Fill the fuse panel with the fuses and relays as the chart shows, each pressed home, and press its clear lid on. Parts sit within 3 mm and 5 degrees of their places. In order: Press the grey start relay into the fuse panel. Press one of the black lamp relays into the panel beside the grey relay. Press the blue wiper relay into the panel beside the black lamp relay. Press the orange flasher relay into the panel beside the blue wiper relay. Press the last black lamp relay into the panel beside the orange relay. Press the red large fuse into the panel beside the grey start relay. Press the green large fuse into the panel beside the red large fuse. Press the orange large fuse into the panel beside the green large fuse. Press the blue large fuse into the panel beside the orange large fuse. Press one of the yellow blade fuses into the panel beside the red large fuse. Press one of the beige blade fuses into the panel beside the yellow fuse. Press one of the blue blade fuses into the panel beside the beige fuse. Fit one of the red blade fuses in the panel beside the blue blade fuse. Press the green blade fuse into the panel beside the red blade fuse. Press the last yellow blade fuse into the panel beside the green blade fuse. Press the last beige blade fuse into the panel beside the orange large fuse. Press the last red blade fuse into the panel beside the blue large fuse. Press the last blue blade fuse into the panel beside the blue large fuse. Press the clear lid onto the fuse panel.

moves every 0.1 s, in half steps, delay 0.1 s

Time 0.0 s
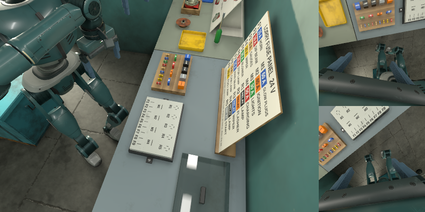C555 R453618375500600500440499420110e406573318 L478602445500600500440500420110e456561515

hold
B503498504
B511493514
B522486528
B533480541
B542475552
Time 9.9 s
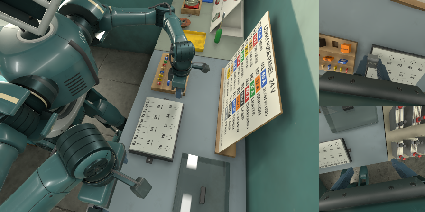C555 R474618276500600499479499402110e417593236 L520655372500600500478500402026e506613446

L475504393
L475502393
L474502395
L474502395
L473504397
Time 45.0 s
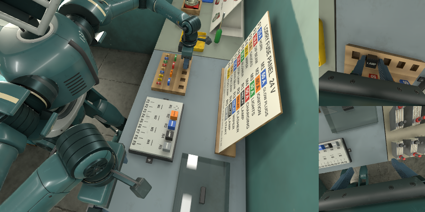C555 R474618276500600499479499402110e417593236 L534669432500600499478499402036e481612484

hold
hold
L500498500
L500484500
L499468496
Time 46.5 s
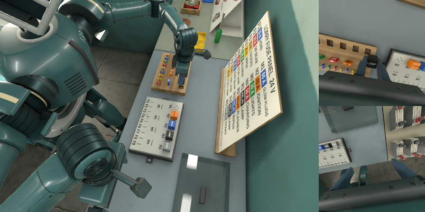C555 R474618276500600499479499402110e417592236 L524656391499600500478500402026e500612462

L473492397
L475496404
L482514432
L492534463
L497540486
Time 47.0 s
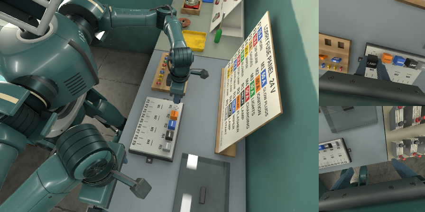C555 R474618275500600499479499402110e417592236 L519656368499600500478500402026e508612440

L499532497
L500518500
hold
hold
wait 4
L500504500
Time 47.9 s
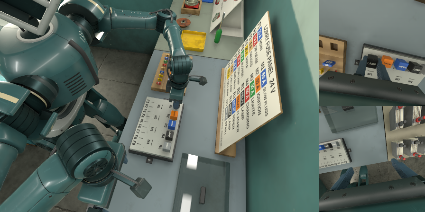C555 R474618276500600499479499402110e417592236 L519662367499600500478500402026e507616439

L500508500
L500510500
L500512500
L500514500
L500514500
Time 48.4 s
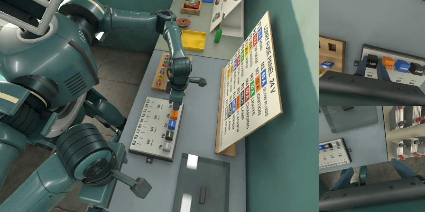C555 R474618276500600499479499402110e417592236 L518664367499600500478500402026e507617439

L500514500
hold
hold
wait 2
L500526500
L500540500
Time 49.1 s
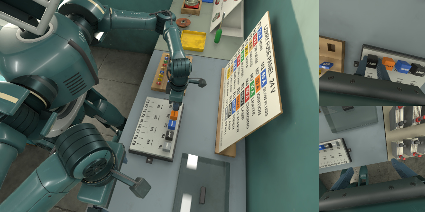C555 R474618276500600499479499402110e417593236 L518665367499600500478500402026e507617439

L499540502
hold
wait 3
L500516500
L500502500499500502510
L500500500
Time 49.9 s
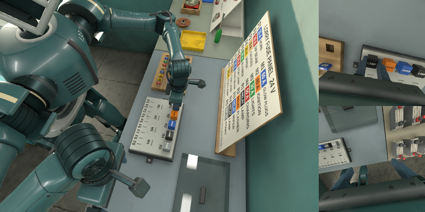C555 R473618276500600499479499402110e417593236 L518666367500600500478500402026e507618439

L500496500500500500500
hold
L500496500
L500484500
L499468504
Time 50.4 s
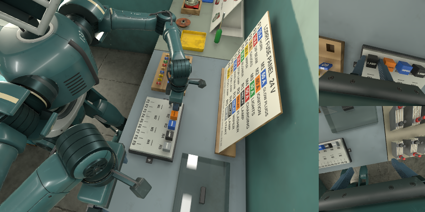C555 R474618276500600499479499402110e417592236 L518666367499600500478500402036e507618440

L500454519500500500503
L502452541
L503470573
L503494597
L501508609
